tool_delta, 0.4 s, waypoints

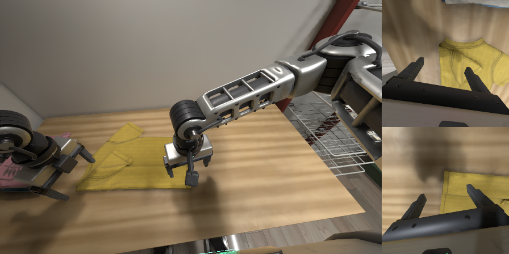R -6 396 182, 0 100 0, -95 0 -31, 100. L -330 395 154, 0 100 0, 18 0 98, 100. Base. Head -6 49. Camera 1292, 0 75 66, 100 0 0

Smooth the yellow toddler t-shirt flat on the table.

R492512502500500507500 L489514501500500532500 B500500500 E501500
